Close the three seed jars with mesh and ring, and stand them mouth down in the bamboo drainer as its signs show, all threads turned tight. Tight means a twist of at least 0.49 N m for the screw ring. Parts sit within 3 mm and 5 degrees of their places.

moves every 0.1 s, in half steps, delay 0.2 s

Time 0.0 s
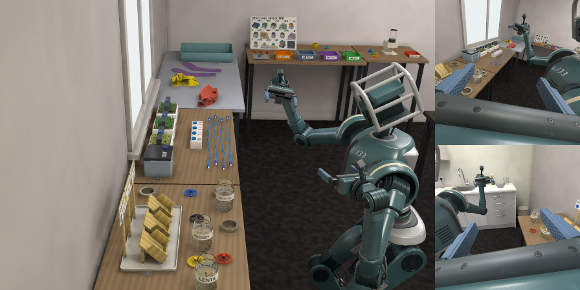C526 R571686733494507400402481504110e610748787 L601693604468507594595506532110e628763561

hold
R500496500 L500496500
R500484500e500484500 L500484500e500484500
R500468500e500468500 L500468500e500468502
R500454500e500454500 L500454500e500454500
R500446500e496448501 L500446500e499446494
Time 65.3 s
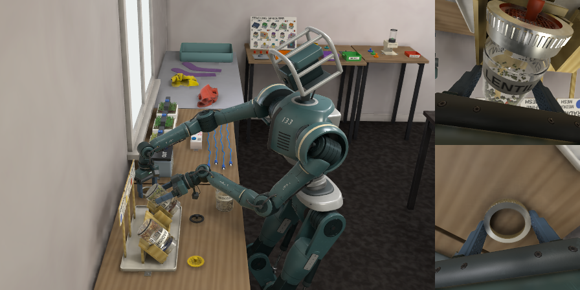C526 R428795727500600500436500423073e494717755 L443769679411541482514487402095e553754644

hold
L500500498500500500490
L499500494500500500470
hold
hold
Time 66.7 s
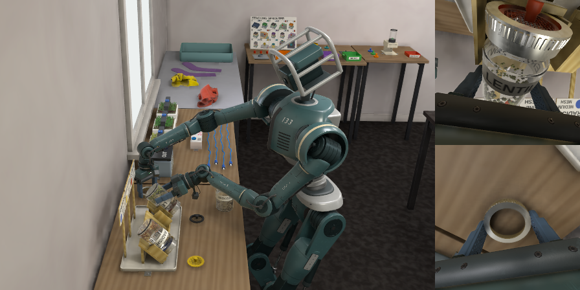C526 R428795727500600500436500423073e494717755 L443769679411542482514487402077e553753644

L500502500500500500519
hold
hold
hold
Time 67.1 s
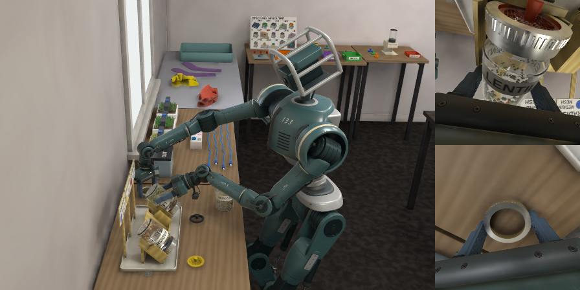C526 R428795727500600500436500423073e494717755 L443769679411541482514487402088e553753644

hold
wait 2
L521492503
L544480504500500500460
L572464500500500500460
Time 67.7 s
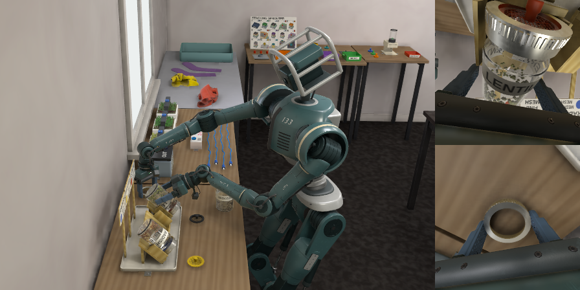C526 R428795727500600500436500423073e494717755 L443769679411541482514487402096e554754644

L587454486500500498460e542530460
L584456456501502494460e539524438
L569464423502502489460e535518428
L556478403504502483500e535514428
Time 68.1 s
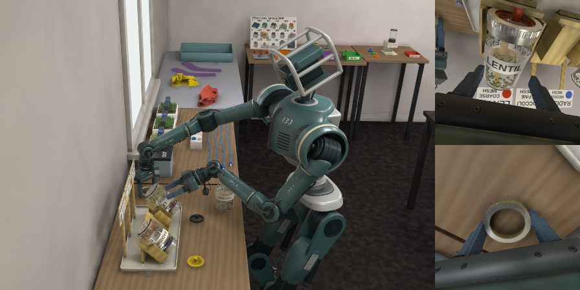C526 R428795727500600500436500423073e494717755 L459761678411542483513487402070e562760636

L552490396505502478500e533508427
R500502500 L552498394506502474500e533502427
L552502394506502474500e531496427
L552506394506502472500
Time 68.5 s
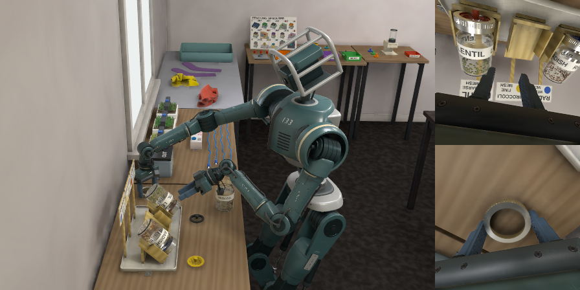C526 R428795727500600500436500423073e494717755 L471758658417554486510489401034e570762621

L554510393506502472500
L552516396506502472500
L553526398506502472500
L548544405508504472500
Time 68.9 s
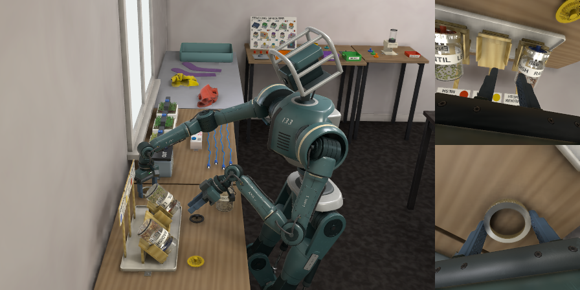C526 R428795727500600500436500423073e494717755 L482759636429570490506492401034e577760607

L544562412508504472500
L527584430506502472500
L509596451506502474500
L494584473505502478500
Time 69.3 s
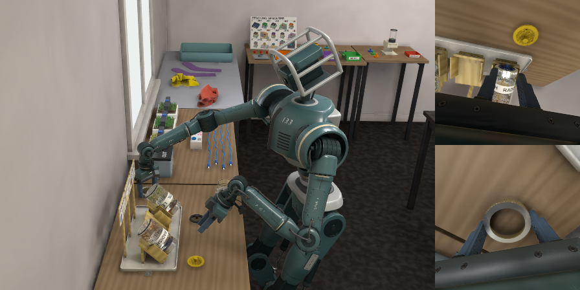C526 R428795727500600500436500423073e494717755 L492769616444583496503497400034e587757596

L489560486503500485500
L489530498
hold
L500500500500500500500
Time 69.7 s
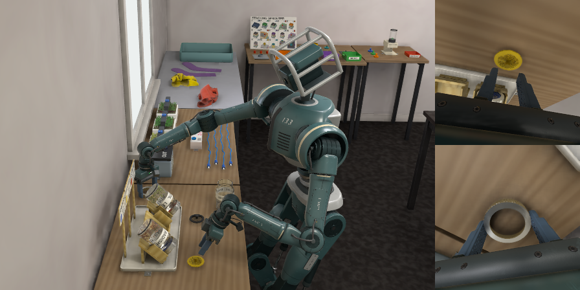C526 R428795727500600500436500423073e494717755 L491785611456590499501499400034e585757597

L500500500
L498502500
L492514500
L484528500502502500500
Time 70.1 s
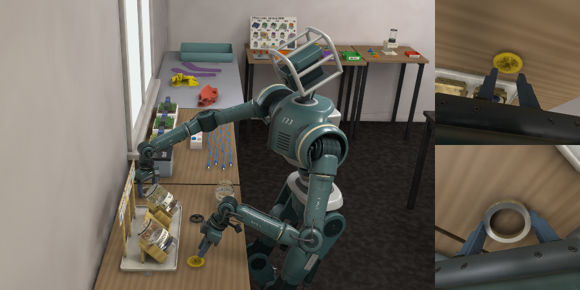C526 R428795727500600500436500423073e494717755 L491786611457590499501499400034e585757597

L482536500
L484532500500500500476
L488524501
L492514502
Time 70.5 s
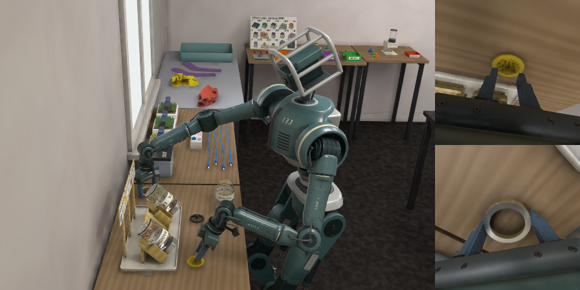C526 R428795727500600500436500423073e494717755 L488791611457590500501500400034e584758598

L496508501
L498502498
hold
hold
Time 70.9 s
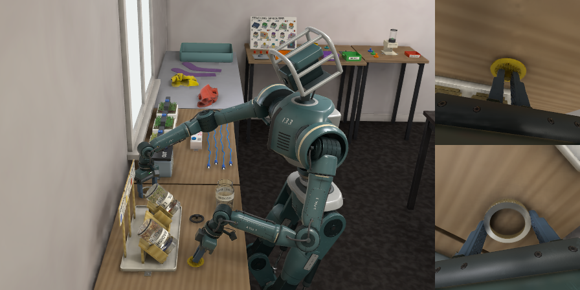C526 R428795727500600500436500423073e494717755 L486794611457590500501500400012e583758599

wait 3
L500480502
L504454507
L508426527500502500500
L515416550500506498500
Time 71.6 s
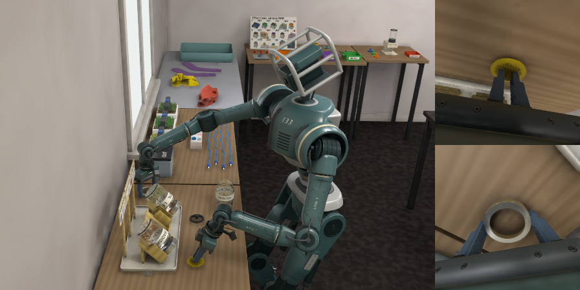C526 R428795727500600500436500423073e494717755 L486791611457590499501500400012e582758599

L522424579500512498500
L528442598499520496500
L531456608499530494500
L531460610499536494500
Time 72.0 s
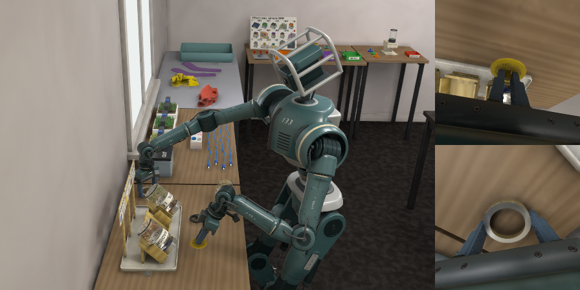C526 R428795727500600500436500423073e494717755 L490775624457590502495500400012e577758601

L531464610501540496500
L533464611501540496500
L533466611501542496500
L533466611502542498500e447482518
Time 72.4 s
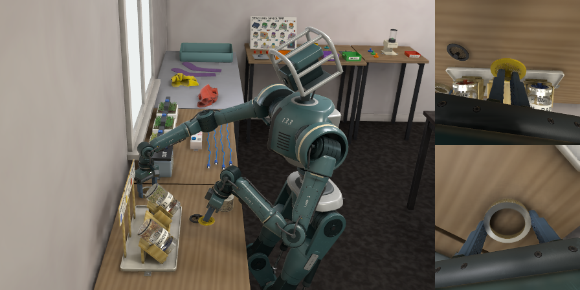C526 R428795727500600500436500423073e494717755 L497767646462592512469499405012e570758607

L533466611502542500500e436464498
L533464609502540502500e427452494
L533464611504540501500e423448503
L534464613504540501500e419440512
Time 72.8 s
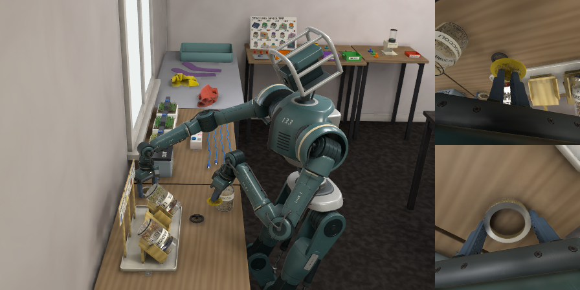C526 R428795727500600500436500423073e494717755 L504760670468592522443500418012e557752609

L531464612504540501500e421438524
L531466608505540503500e437454541
L525482585505532503500e465480543
L517500558504522501500
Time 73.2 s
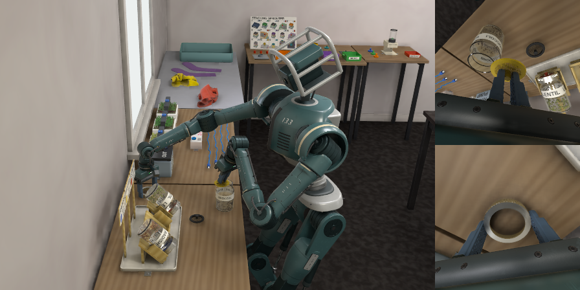C526 R428795727500600500436500423073e494717755 L511752693474591532422500438012e541740615

L509506529504512501500
hold
hold
hold
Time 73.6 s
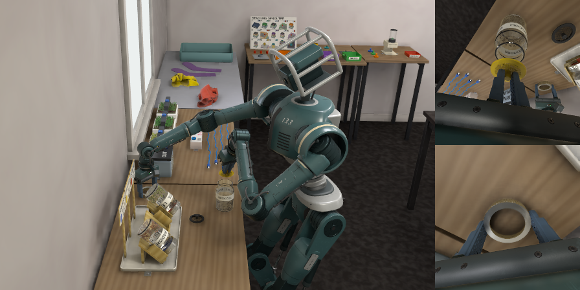C526 R428795727500600500436500423073e494717755 L515751703478590538414500450012e540740619

L496520501
L493542504500498500500
L495550503
L497542503
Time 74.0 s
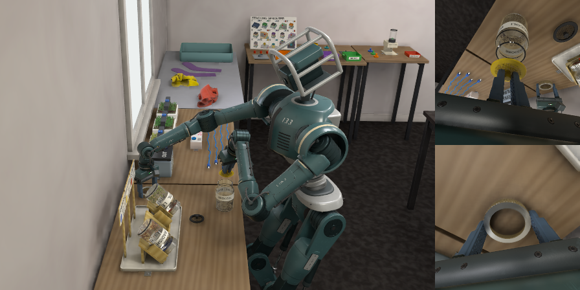C526 R428795727500600500436500423073e494717755 L514754703478590538414500449012e541742618

L498532500
L500524500500500500522
L500514500
hold
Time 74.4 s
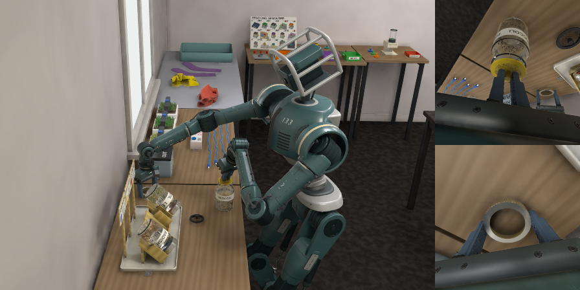C526 R428795727500600500436500423073e494717755 L514762704478590538414500449014e544744617

hold
hold
hold
R502480500 L504478491
R504452499 L506454480502498498540
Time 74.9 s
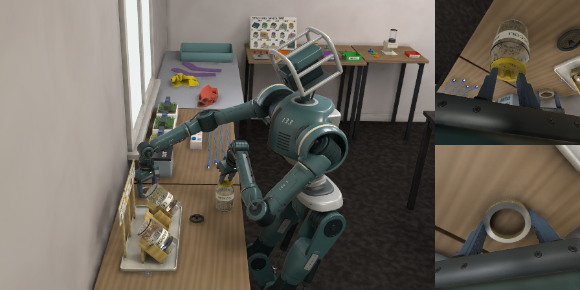C526 R428795727500600500436500423073e494717755 L514763704478590538414500449034e545744617

R512416497500498500500 L498430466508488490540
R523394495500492500500 L484424456517474478540
R535384492500480498500 L469446454526460461540
R545384492500466498500 L462478459531450448540
